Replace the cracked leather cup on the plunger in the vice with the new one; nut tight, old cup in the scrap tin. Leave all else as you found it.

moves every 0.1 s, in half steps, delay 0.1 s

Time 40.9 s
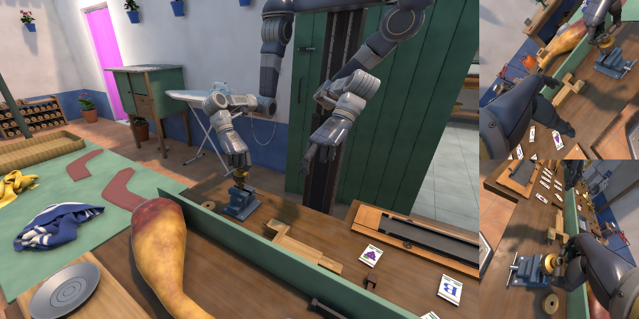C528 R496595420500600500548500412013t517527606i517567608m506543573r490540562l478539557e525562497 L554579397500600500584500554096t515512623i524395624m506394625r490460566l479461559e587548481

R503498503500598500500r500500502
R503500503500594500500r500500502
R504500502500592500500r500500502
R503500500500590500500r500500502
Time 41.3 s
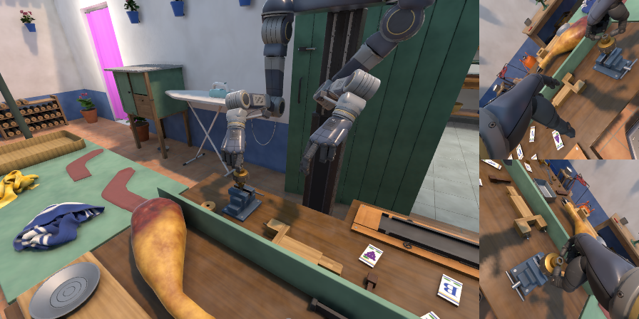C528 R496595421500600501476501403013t517527606i517567607m506543574r490540565l479539560e536565509 L554579397500600500584500554096t515512623i524395624m506394625r490460566l479461559e587548481

R503500500500588500500
R503498503500592500500
R503498503500596500500
R503500500500598500500
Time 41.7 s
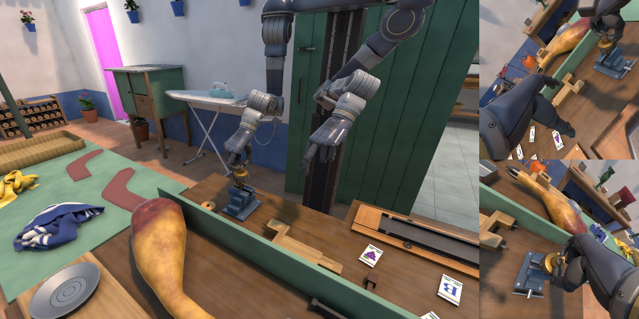C528 R496595421501600500420501440013t517527606i517567607m506543574r490540566l479539560e537565511 L554579397500600500584500554096t515512623i524395624m506394625r490460566l479461559e587548481

R503500500500600500500
R503498500501602502500
R504498502503602500500
R504500502502602499500
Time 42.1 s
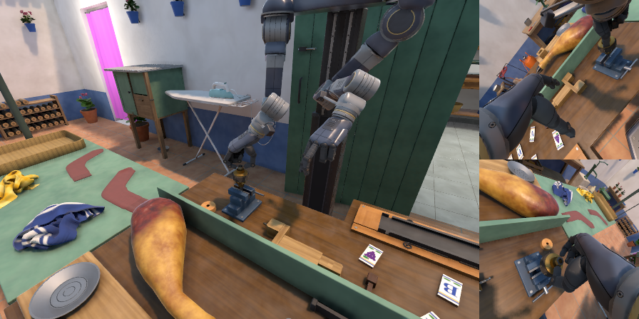C528 R497595421500600499401500512013t517527606i517567607m506543574r490540566l479539560e533563497 L554579397500600500584500554096t515512623i524395624m506394625r490460566l479461559e587548481

R503500500502598499500t500503500i500497500
R503498500502564499500t500505500i500495500
R504498502500526500500
Ri500495500
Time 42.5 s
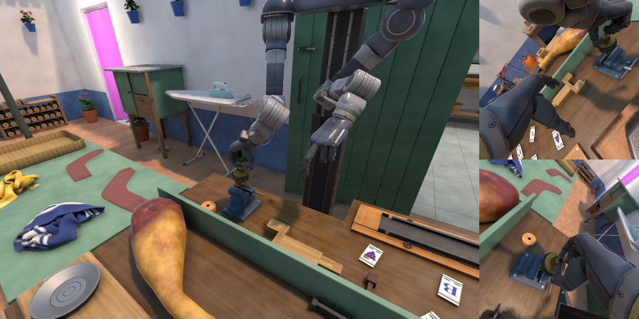C528 R497595420500600500423500564008t517531606i518564608m506543574r490540566l479539560e532557479 L554579396500600500584500554096t515512623i524395624m506394625r490460566l479461559e587548481

Ri500499500
Rt500501501i500501500
Rt500502500
R500500500500494500500t501501499i501496499r500500499l500500499
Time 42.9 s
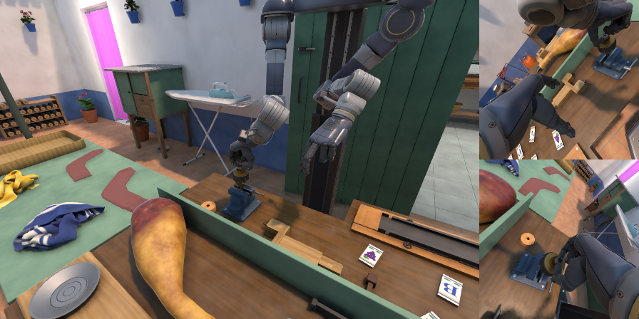C528 R497595421500600500424500565006t517533607i518564608m506544574r490540566l479539560e533557479 L554579397500600500584500554096t515512623i524395624m506394625r490460566l479461559e587548481

R498498501500460500500t501504497i501491497m500500497r500500497l500500497
R498498504500420500500t501508496i502489495
R500498503499400498500m500500497r500500497l501500497
R500498503500398500500t501509496i502490496m500500497r500500497
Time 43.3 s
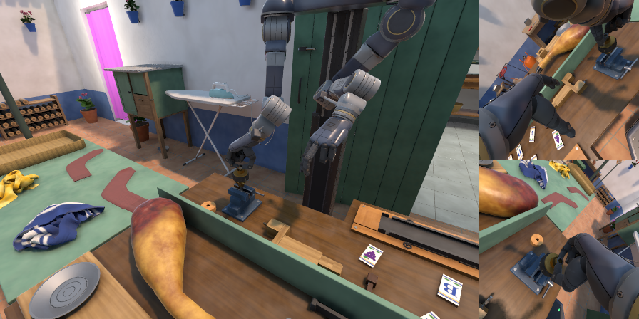C528 R497595421500600500404500530004t518533606i518561608m506544571r490540563l479539557e532560487 L554579396500600500584500554096t515512623i524395624m506394625r490460566l479461559e587548481

R501498502498398501500i502490495m500500497r500500497l501501498
R500500500498398501500m500500497r500500497l500500498
R500500500498400501500t500509495m500500497r500500497l500500498
R502498499498404501500
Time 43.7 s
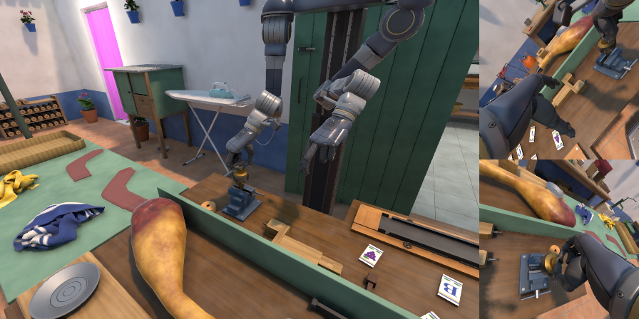C528 R496595421501600500411501454004t518533606i519561608m506544567r490540560l479540554e535564506 L554579397500600500584500554096t515512623i524395624m506394625r490460566l479461559e587548481

R502498499500406500500i501490495m500500497r500501498l500501498
R502500499500408500500
R502498499498410501500
R502498499500408503500m500501499r499501499l500501499
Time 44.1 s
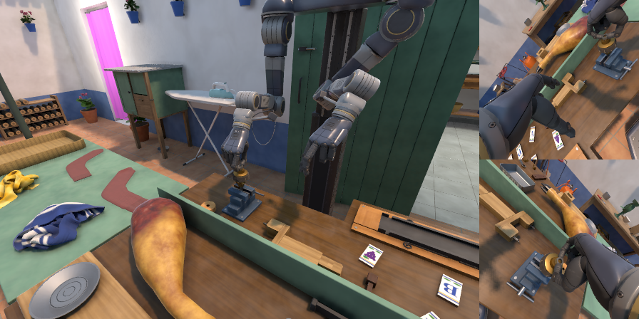C528 R496595420501600500462500407004t518533606i519561608m506544564r491541557l479541552e538565512 L554579397500600500584500554096t515512623i524395624m506394625r490460566l479461559e587548481

R502500499500404503500
R503500497500400500500
R504498499500398500500m500501499r500501499
R504498499500396500500
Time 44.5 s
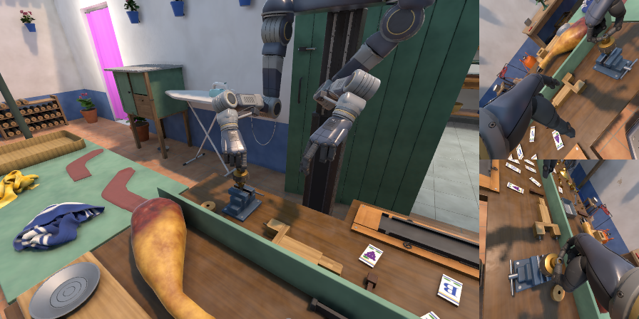C528 R496595420500600500534500406005t517533606i519561608m506545563r490542557l478542551e531564503 L554579397500600500584500554096t515512623i524395624m506394625r490460566l479461559e587548481

R504498499500396500500
R504498499498396501500e435462432
R504498499498396501500
R506498500500398500500
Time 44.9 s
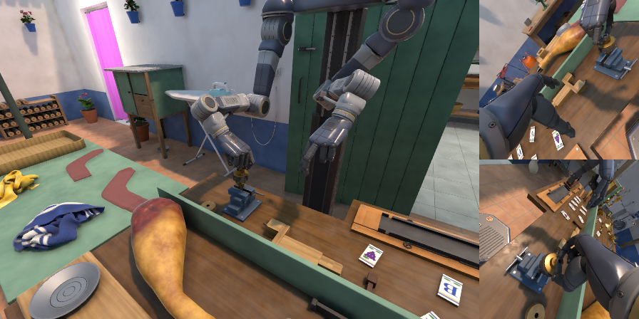C528 R496595420500600500591500459005t518533606i519561608m506545562r490542556l478542551e516557489 L554579397500600500584500554096t515512623i524395624m506394625r490460566l479461559e587548481

R506498500500400500500
R506498500498408501500
R506498500498418501500
R506498500498420501500e466454466
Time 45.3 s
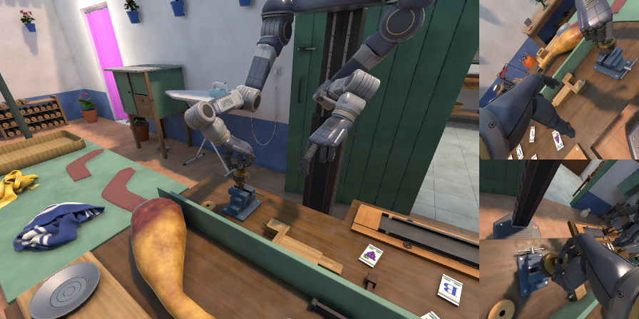C528 R497595420500600500595500530005t518533606i519561608m506545562r490542556l478542551e506547476 L554579397500600500584500554096t515512623i524395624m506394625r490460566l479461559e588548481

R506498500500418500500e455446473
R503498503500428500500e463452476
R503492503500458500500e474468488
R504486502e482480497
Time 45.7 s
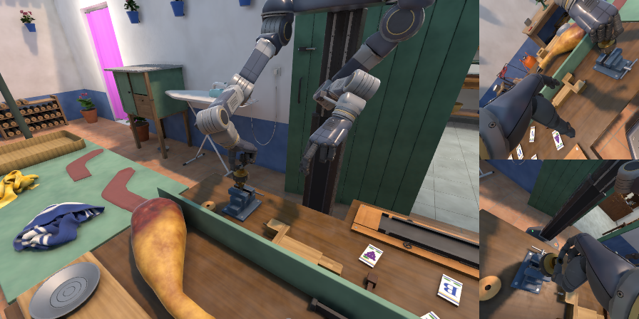C528 R497594420500600500565500576005t518533606i519561608m506545562r490542556l478542551e499537470 L554579397500600500584500554096t515512623i524395624m506394625r490460566l479461559e588548481

Re489488499
R501496502
hold
hold
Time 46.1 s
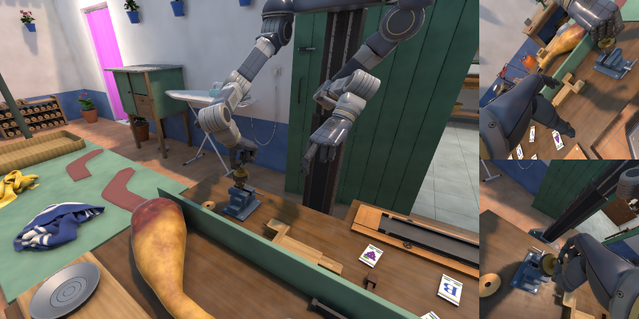C528 R497593420500600500564500577005t518533606i519561608m506545562r490542556l478542551e496535470 L554579397500600500584500554096t515512623i524395624m506394625r490460566l479461559e588548481

hold
R501482502e486486502
R501468502500506500500e472476508
R501476502500546500500e475496527
R501494502500588500500e486528551
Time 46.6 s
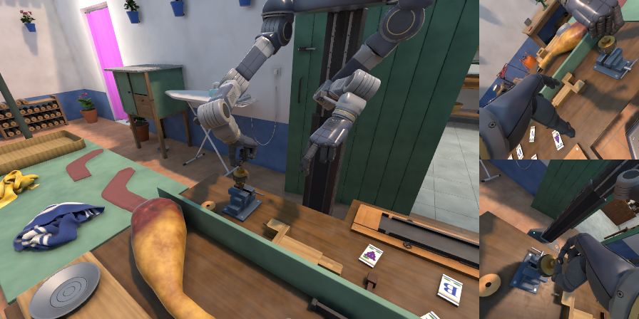C528 R497589420500600500565500576005t517533606i519561608m506545562r490542556l478542551e493532470 L554579396500600500584500554096t515512623i524395624m506394625r490460566l479461559e587548481

R500500503500606500500
R498498501500610500500
R498498501500610500500
R500498503500610500500
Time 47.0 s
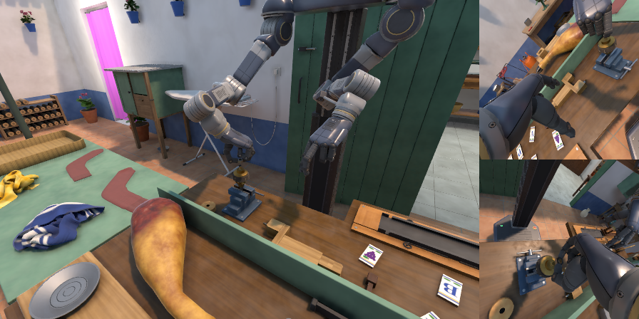C528 R497589419500600500599500512005t517533606i519561608m506545562r490542556l478542551e492542485 L554579397500600500584500554096t515512623i524395624m506394625r490460566l479461559e587548481

R501498502500610500500
R501498502500608500500
R503498503500608500500e582550561
R500498503500602500500
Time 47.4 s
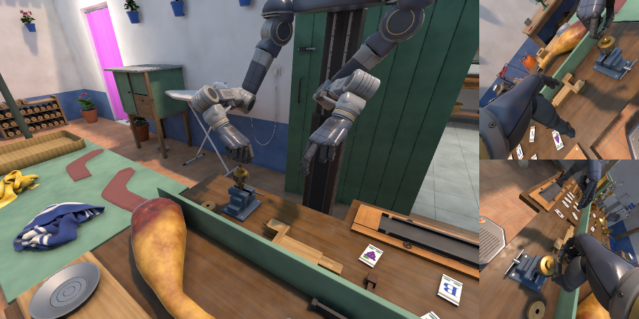C528 R496589420500600500575500434005t517533606i519561608m506545562r490542556l478542551e504556501 L554579397500600500584500554096t515512623i524395624m506394625r490460566l479461559e587548481

R486498502499568498500
R467500502500534500500
R441508506501526502500
R428518512500530500500
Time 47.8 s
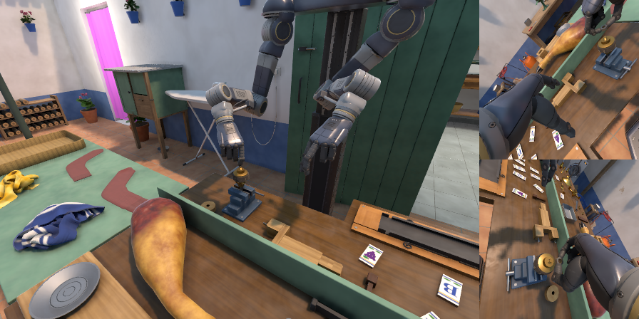C528 R492588420500600500530500405005t517533606i519561608m506545562r490542556l478542551e515561508 L554579397500600500584500554096t515512623i524395624m506394625r490460566l479461559e587548481

R444540530500534500500
R470560547500534500500t502509496r500501500
R486574557498534501500
R494580561500536503500
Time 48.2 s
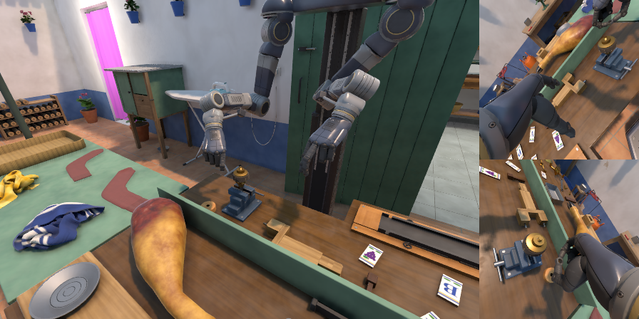C528 R479597426501600500505500400005t518533606i519561608m506545562r490542556l478542551e521563511 L554579397500600500584500554096t515512623i524395624m506394625r490460566l479461559e588548481

R496582559501536502500
R493582559501536502500
R491584560500536500500
R493578556500532500500
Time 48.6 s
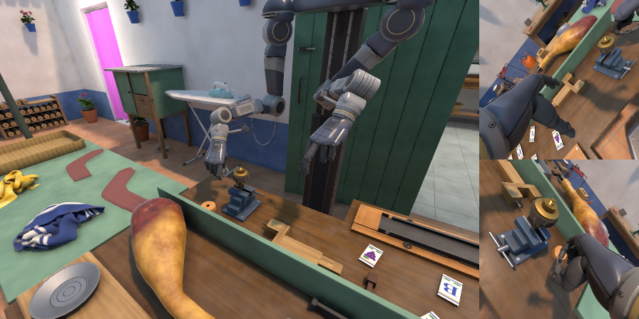C528 R477616439500600499478500403005t518533606i519560608m506545562r490543556l478542551e539565515 L554579397500600500584500554096t515512623i524395624m506394625r490460566l479461559e587548481

R497558542501526502500
R498536528501518502500
R499518514
R501504504
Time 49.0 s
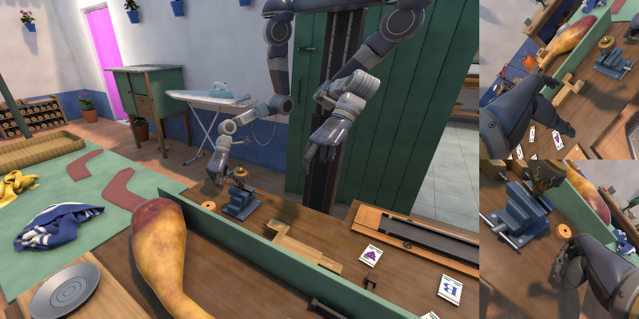C528 R476629449500600500459500409005t518533606i519560608m506545562r490543556l478542551e547564515 L554579397500600500584500554096t515512623i524395624m506394625r490460566l479461559e587548481

hold
hold
hold
R503504500
R503510500
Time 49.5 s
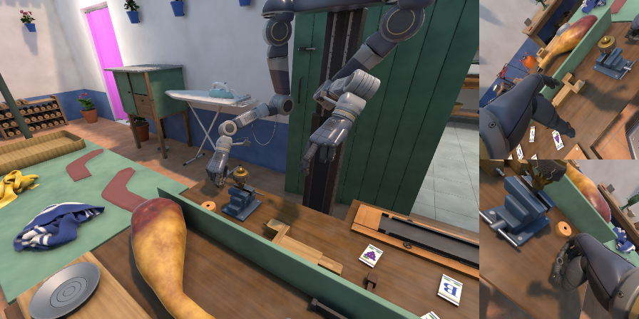C528 R475630449500600500458500409005t518533606i519560608m506545562r490543556l478542551e547564515 L554579397500600500584500554096t515512623i524395624m506394625r490460566l479461559e587548481

R500522500
R500532500
R500532500
R500524500t500507497i501492496
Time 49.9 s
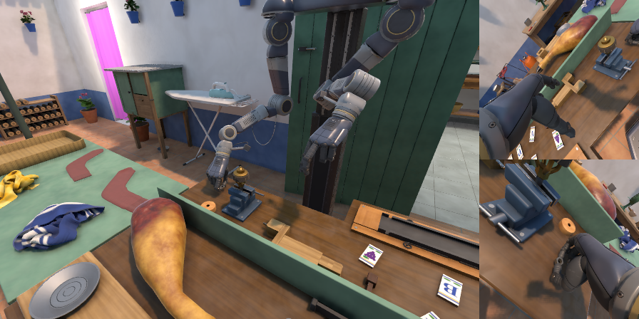C528 R475636449500600500458500409005t518533606i519560608m506545562r490543556l478542551e546564515 L554579397500600500584500554096t515512623i524395624m506394625r490460566l479461559e587548481

R503512500t500502499i500497499
Rt500499500i500501500
Rt500498500i500502500
R501500502t500496500i500504500
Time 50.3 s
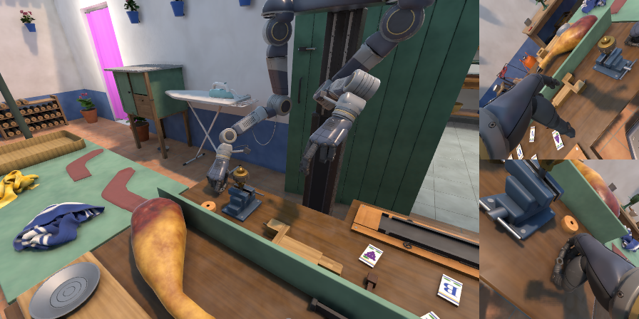C528 R475638449500600500458500409006t518532606i518561608m506545562r490543556l478542551e545564515 L554579397500600500584500554096t515512623i524395624m506394625r490460566l479461559e587548481

Rt500495501i500504500
Rt499494501i499508500m500499505r500498503l500499501
Rt499496500i499508500m500499506r500497504l501498505
Rt499497500i498507500m500500506r500500505l500499504
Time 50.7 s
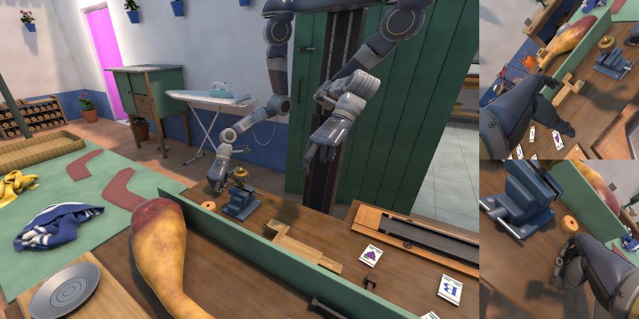C528 R475638449500600500458500409015t518526607i518568607m506545565r490542558l478541552e545564515 L554579397500600500584500554096t515512623i524395624m506394625r490460566l479461559e587548481

Rm500500506r500499504l500499503
Rm500499505r500500502l500500502
R503498500t500503499i500498500m500499504r500499504l501499504
R503492500t500507498i501494499m500499499r500500501l501500501
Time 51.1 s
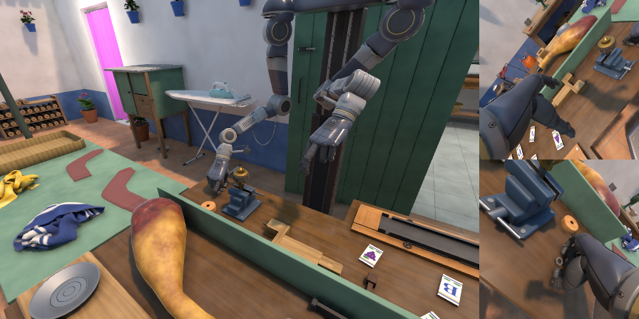C528 R475638449500600500458500409019t517524607i517572607m506544573r490541563l478540557e545564515 L554579397500600500584500554096t515512623i524395624m506394625r490460566l479461559e587548481

R503482500t500508498i501492498m500500497r500500499l501500499
R503464497t500502499i500497499m500500498r500500499l500500499
R506446492t499494501i499504501m500500501r500500501l500500501
R514430483t499489502i499508502m500500503r500500502l500500502
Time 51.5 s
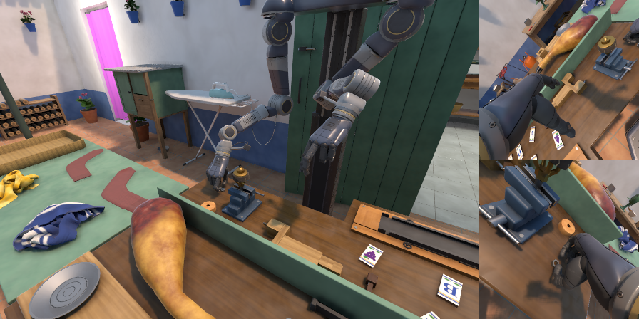C528 R475633448500600500458500409009t517530605i518566606m506543571r490540563l479539557e546564515 L554579397500600500584500554096t515512623i524395624m506394625r490460566l479461559e587548481

R520416475i499507501m500500503r500500502
R526408469r500500502l500500501
R527406466t500498500
R525406465
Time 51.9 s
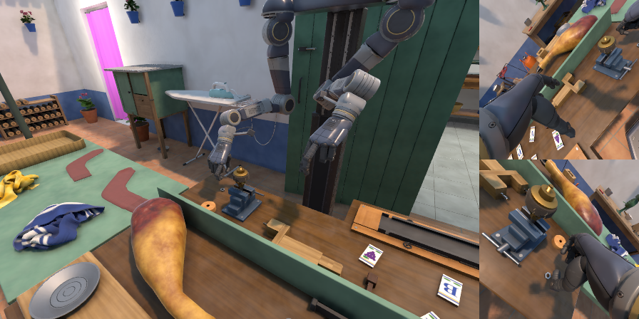C528 R480614443500600500458500409023t516521607i516574607m506543574r490540566l479539559e548564516 L554579397500600500584500554096t515512623i524395624m506394625r490460566l479461559e587548481

R525406465
R531414460
R536428450
R544446441
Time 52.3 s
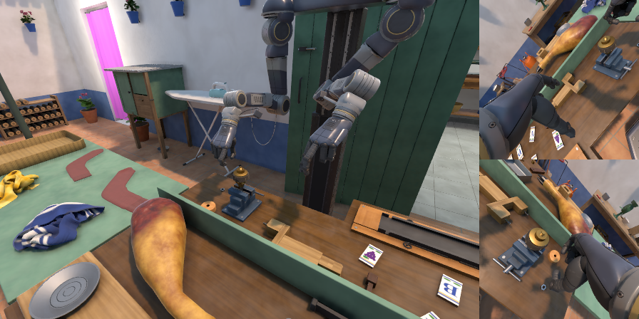C528 R486595434500600500458500409024t516520607i516574607m506543574r490540566l479539559e543565516 L554579397500600500584500554096t515512623i524395624m506394625r490460566l479461559e587548481

R549464434
R541478446e444498487
R525486465e460498490
R512494487
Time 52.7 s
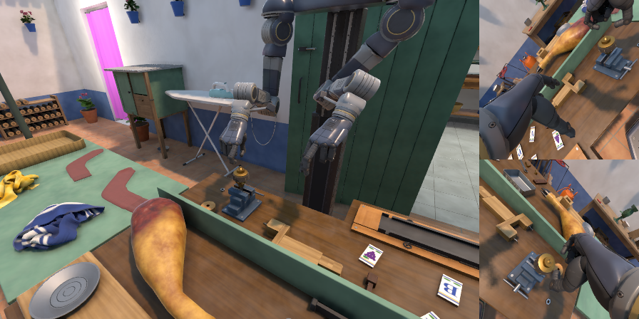C528 R495587421500600500458500409024t516520607i516574607m506543574r490540566l479539559e531565514 L554579396500600500584500554096t515512623i524395624m506394625r490460566l479461559e587548481

R507498496
hold
hold
hold
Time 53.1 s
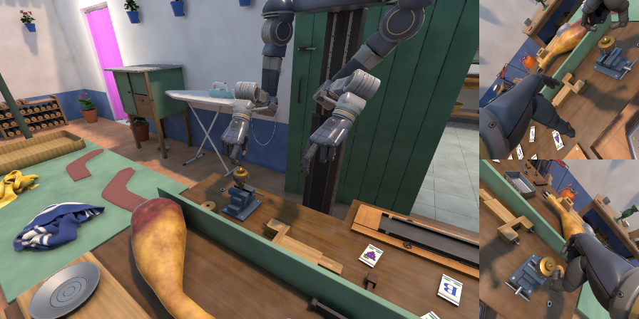C528 R496587420500600500458500409024t516520607i516574607m506543574r490540566l479539559e529564513 L554579397500600500584500554096t515512623i524395624m506394625r490460566l479461559e587548481

R501506502
R501514502
R503530500
R503544500
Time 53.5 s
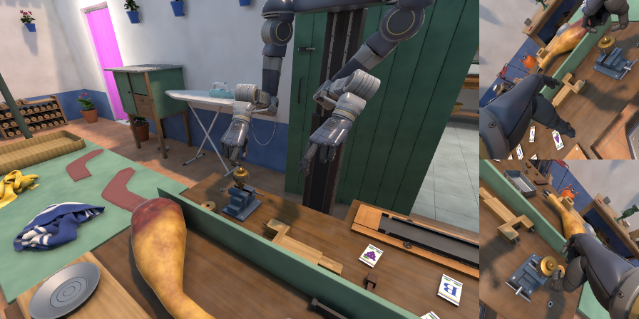C528 R496590420500600500458500409024t516520607i516574607m506543574r490540566l479539559e530564513 L554579397500600500584500554096t515512623i524395624m506394625r490460566l479461559e587548481

R501544502
R501534502t501504500i501496500
R503516500500500500500t501505500i501495500
R504504502i500495500
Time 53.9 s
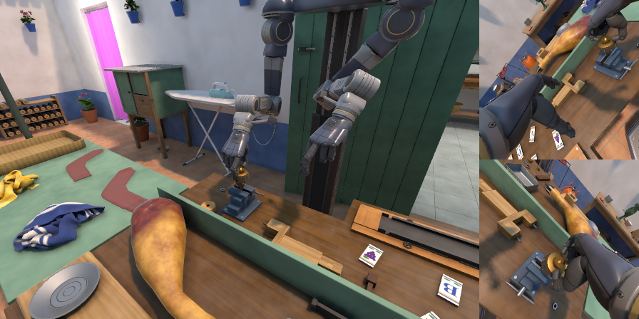C528 R496598420500600500458500409021t517522607i517572607m506543574r490540566l479539559e534565514 L554579397500600500584500554096t515512623i524395624m506394625r490460566l479461559e587548481

Rt500503500i500495500
Ri501495500
Rt500502500i501495500
Rt500502500i500495500
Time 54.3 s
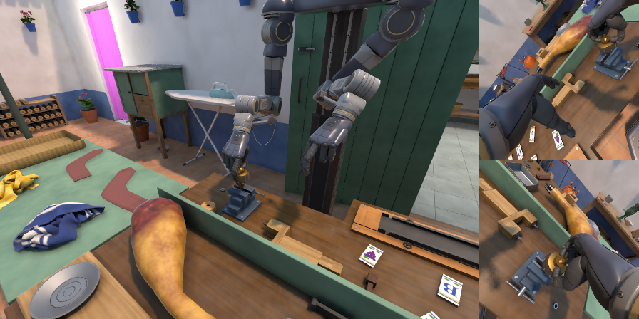C528 R496598420500600500458500409013t517526607i518566608m506543574r490540566l479539559e534565515 L554579397500600500584500554096t515512623i524395624m506394625r490460566l479461559e587548481

Ri499500500
Rt500502498i500497498m500500499r500500499
Rt500507497i501493496m500500497r500500497l500500497
Rt501510496i502489495l501500497
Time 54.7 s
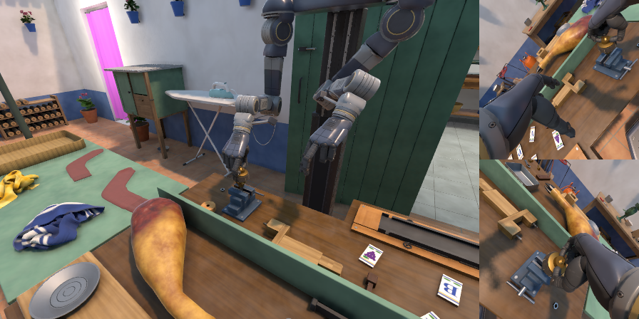C528 R496598420500600500458500409012t517527606i518565608m506543574r490540566l479539559e534565515 L554579397500600500584500554096t515512623i524395624m506394625r490460566l479461559e587548481

R501498502t501509497m500500497r500500497
Rt501510496i502488495m500500497r500500497l501501498
R501496502500498500500m500500497r500500497l501501498
R501484502t500510496m500500497r500500497l500500498
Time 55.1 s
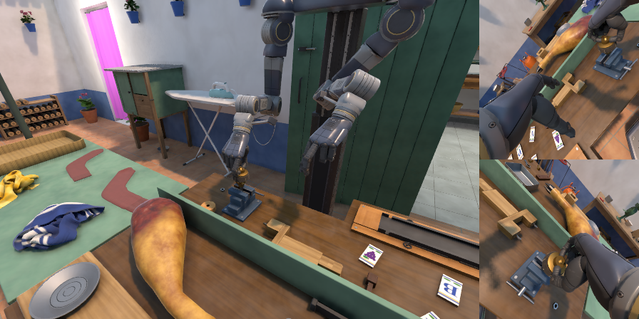C528 R496598420500600500459500409011t518528606i518564608m506543569r490540561l479540556e534565515 L554579397500600500584500554096t515512623i524395624m506394625r490460566l479461559e587548481

R501472502m500500497r500500497l500500498
R503466500
R502464499m500500497r500501498l500501498
R494464500
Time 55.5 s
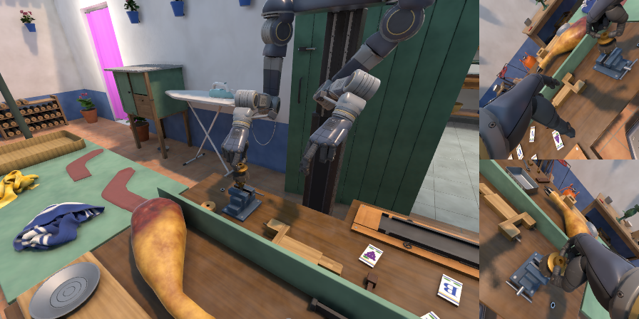C528 R496593420500600500459500409010t518528607i517564608m506543566r491540558l479540553e533565514 L554579397500600500584500554096t515512623i524395624m506394625r490460566l479461559e587548481

R482468497500502500500
R454480490500504500500t499509496m500501498r499501499l500501499
R427496486500504500500
R416514498500506500500
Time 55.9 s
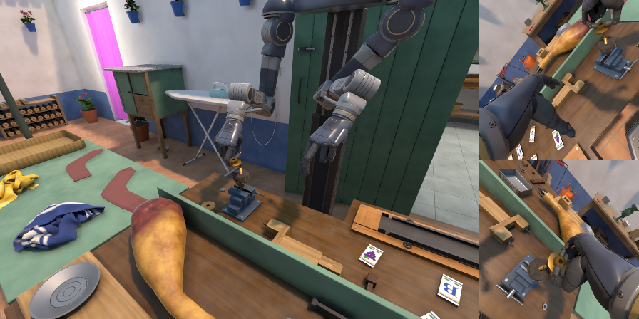C528 R489588418500600500457500409011t518528607i517564608m506544563r490541557l478541552e526564511 L554579397500600500584500554096t515512623i524395624m506394625r490460566l479461559e587548481

R422532514500506500500i502487493m500501500r500501499
R435552535500506500500
R445564553498508501500
R452572560498508501500
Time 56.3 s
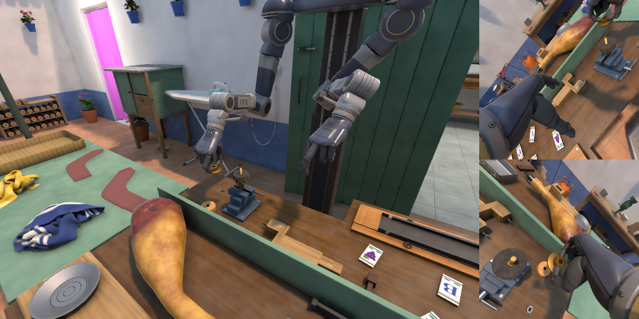C528 R472597423501600500453501412011t518528607i517564608m506545563r490542556l478542551e521563510 L554579397500600500584500554096t515512623i524395624m506394625r490460566l479461559e587548481

R453574559500506500500e519504518
R452574557501506502500e507500515
R449574557501506502500
R452572557500506500500
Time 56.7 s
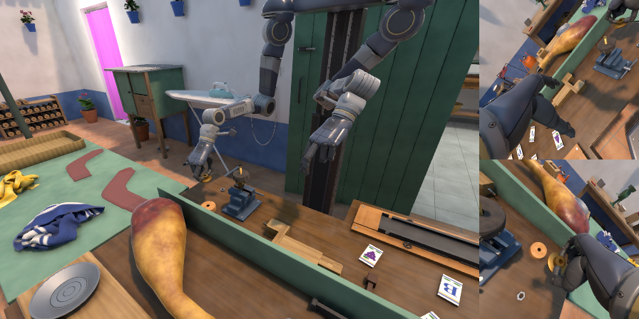C528 R460614435501600500449501414011t518528607i517564608m506545563r490542556l478542551e525564514 L554579397500600500584500554096t515512623i524395624m506394625r490460566l479461559e587548481

R455566555498506501500
R467548542500506503500
R478530527
R491514513
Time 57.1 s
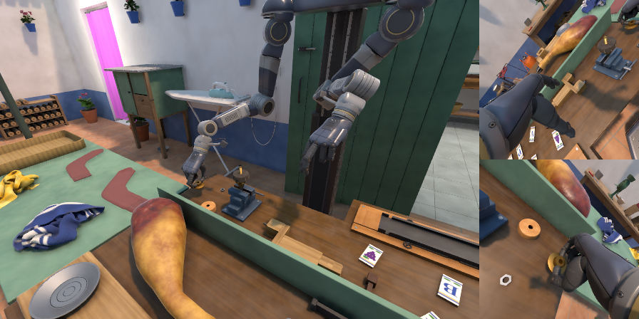C528 R451627445500600500445500416011t518528607i517564608m506545563r490542556l478542551e524563515 L554579397500600500584500554096t515512623i524395624m506394625r490460566l479461559e587548481

R500502503500500500500
hold
hold
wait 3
R503496500
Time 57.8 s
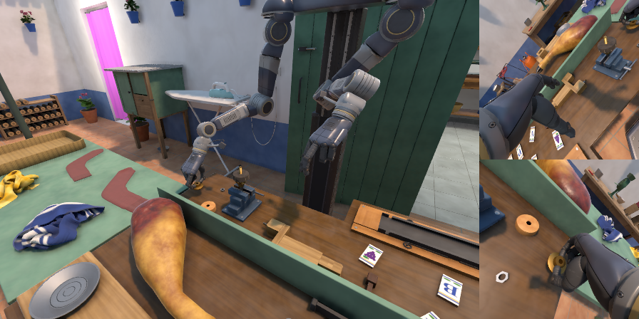C528 R450628446500600500445500416011t518528607i517564608m506545563r490542556l478542551e523563515 L554579397500600500584500554096t515512623i524395624m506394625r490460566l479461559e587548481

hold
Rt498509496
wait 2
R503510500
R503522500
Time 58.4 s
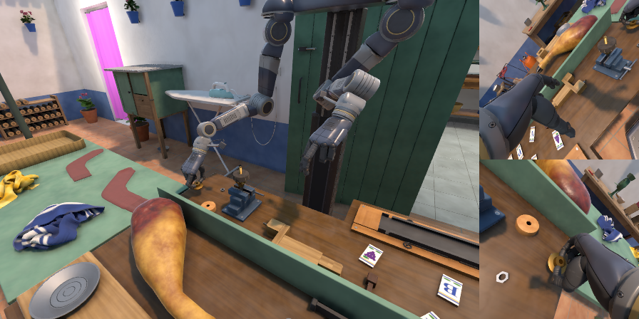C528 R450628446500600500445500416011t517528607i517564608m506545563r490542556l478542551e523563515 L554579397500600500584500554096t515512623i524395624m506394625r490460566l479461559e587548481

R500534500
R500538500t499507497i502490495
R503524500t500502499i501496498
R503506500t500499500i500501500
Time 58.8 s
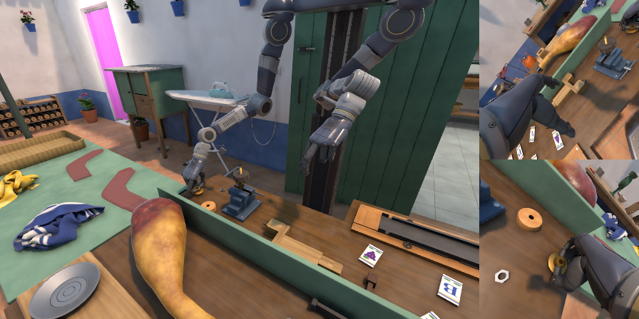C528 R450635446501600500445501416011t516529607i517564608m506545563r490542556l478542551e521563514 L554579397500600500584500554096t515512623i524395624m506394625r490460566l479461559e587548481

Rt500498500i500502500
R503498500t499496500i499503500
Rt499495501i499504500
Rt500493500i499508499m500499505r500500503l501498502
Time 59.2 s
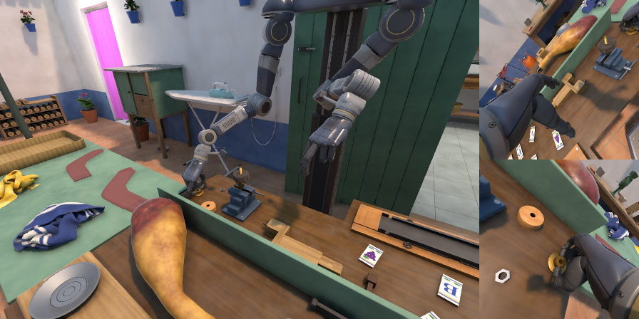C528 R450636446500600500445500416015t516526607i517567608m506545563r490542556l478542551e521563514 L554579397500600500584500554096t515512623i524395624m506394625r490460566l479461559e587548481

Rm500498507r500499504l501497503
Rm500498508r500500505l500498505
Rt500500499i500501500m500500506r500500504
Rr500500503
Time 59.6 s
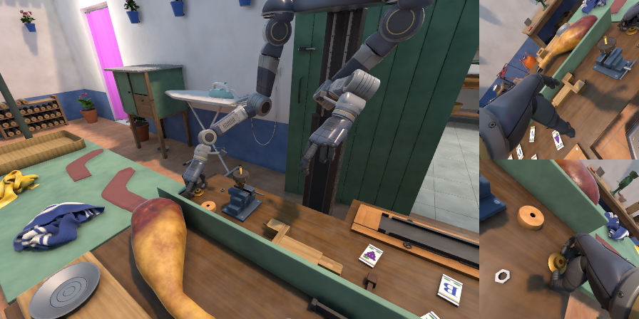C528 R450637446500600500445500416024t516519607i516574608m506543570r490542560l479539555e521563514 L554579397500600500584500554096t515512623i524395624m506394625r490460566l479461559e587548481

Rm500500502l501500502 L501500502t500496501i500507501m500504500
R503490500r500500502 L490500506t500488501i500514501m500512500
R501482502m500500501l500500502 L471500515m500512500
R501470502 L446500526t500494500i500504500m500505500
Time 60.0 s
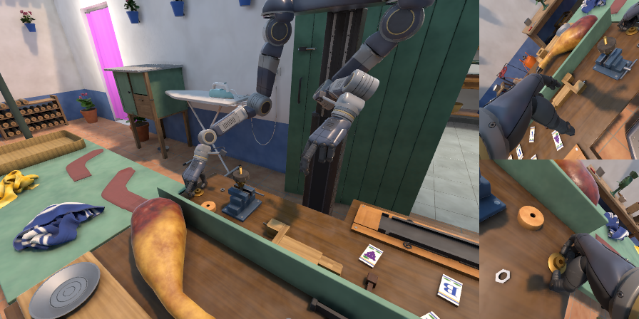C528 R450636446500600500445500416024t516520606i516574608m506543574r490542564l479539558e521563514 L553579397500600500584500554091t515507624i524403626m506399625r490460566l479461559e587548481

R503458500r500499501l500500501 L424502537t500498500
R503454500 L412502542t500492501i500504500m500504500r500499499e482470528
R501456502r500499501 L409500542t500497500i500501500m500503500r500499500e477468525
R501466502r500499501 L409500542t500494500i500502500m500503500r500500499e477470520
